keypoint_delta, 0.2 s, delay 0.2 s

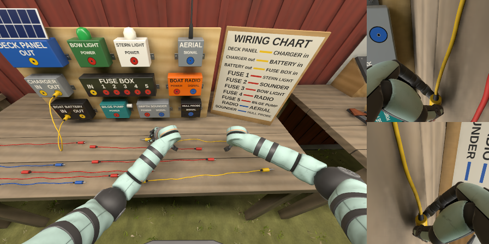R 340 544 432, 71 71 -5, 8 -1 100, 3, tips 13 28 104, 14 51 105, 5 37 59. L -173 544 435, -71 70 -4, 5 -1 -100, 4, tips 13 -27 104, 14 -50 105, 5 -37 60. Base. Head 0 36. Camera 564, 0 69 72, 100 0 0

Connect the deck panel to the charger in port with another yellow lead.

R481451480500502532493503523t502516494i502484494m500500497 L505460479498500532505500523t502484495i503516494m500500497 B500500500 E499499
